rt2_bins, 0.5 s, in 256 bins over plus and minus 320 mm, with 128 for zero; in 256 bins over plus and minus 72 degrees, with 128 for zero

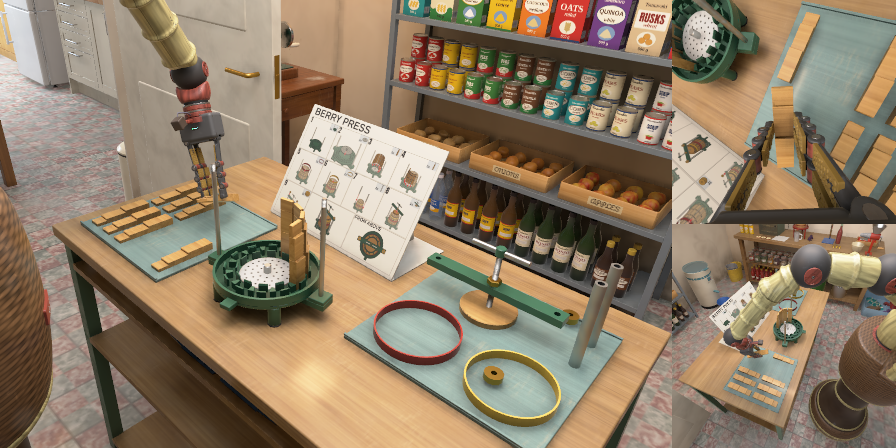R 549 411 105, 7 -38 -92, -74 60 -30, 28. Base. Camera 314 -773 678, 37 79 -48, 91 -40 4

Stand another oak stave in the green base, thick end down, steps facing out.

0 133 108 136 80 153 163 220 128 128 128
